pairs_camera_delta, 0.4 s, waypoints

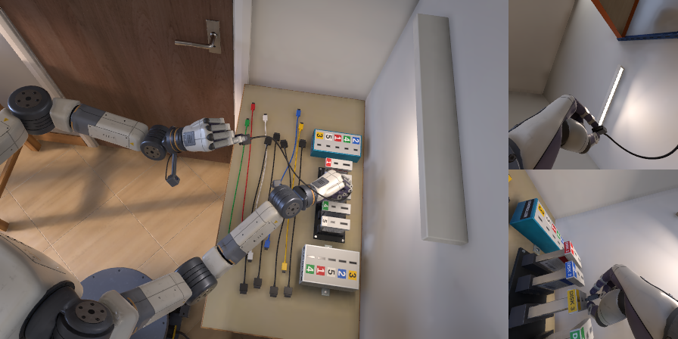R 270 67 1159, 70 38 60, 53 -84 -9, 2, tips 11 36 122, 15 65 125, 6 43 74, -10 41 64, -22 39 59. L -34 -75 940, 96 -13 24, -25 -4 97, 0, tips 10 -37 124, 16 -57 126, 7 -44 65, -10 -42 58, -22 -41 52. Base. Camera 2000, 4 -40 -91

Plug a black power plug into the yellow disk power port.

R: position x=-1 y=+4 z=+9 rotation rx=-0.2 ry=-0.7 rz=+0.4 grip=-2 thumb thumb_x=+5 thumb_y=+10 thumb_z=-3 index index_x=+2 index_y=-15 index_z=-5 middle middle_x=+0 middle_y=+0 middle_z=-5 ring ring_x=+0 ring_y=+0 ring_z=-3 little little_x=+1 little_y=+1 little_z=-3 | L: position x=+2 y=+0 z=+2 rotation rx=+0.0 ry=-0.1 rz=+0.0 thumb thumb_x=+3 thumb_y=-3 thumb_z=-1 index index_x=+0 index_y=+3 index_z=-1 middle middle_x=-1 middle_y=+0 middle_z=+1 ring ring_x=+0 ring_y=+0 ring_z=+1 little little_x=+1 little_y=+0 little_z=+2 | base forward=+0 left=+0 turn_left=+0.0
